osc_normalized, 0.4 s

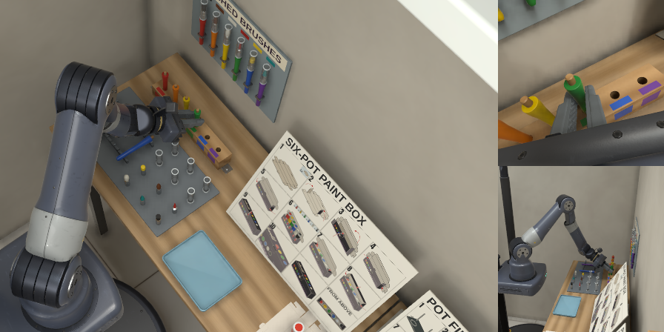R 589 172 79, 84 -25 -49, -28 -96 0, 14. Base. Camera 8 -443 1509, 37 27 -89, 74 -66 11

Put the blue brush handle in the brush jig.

[-0.006, 0.004, 0.007, 0.000, 0.000, 0.000, 0.47, 0.000, 0.000, 0.000]
